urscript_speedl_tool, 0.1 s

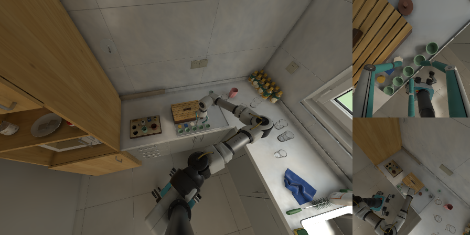R 206 962 524, 0 100 0, 43 0 -90, 60, tips 0 -36 200, 31 18 199, -31 18 199. Base. Head -46 59. Camera 1073, 0 86 51, 100 0 0

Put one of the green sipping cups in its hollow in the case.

speedl(in_tool([0.183, 0.089, 0.064, 0.00, 0.00, 0.00]), a=5)
rq_move(167)
set_thumb([0.000, 0.000, 0.000])
set_index([0.000, 0.000, 0.000])
set_middle([0.000, 0.000, 0.000])
set_base([0.000, 0.000, 0.00])
set_head([0.00, 0.00])
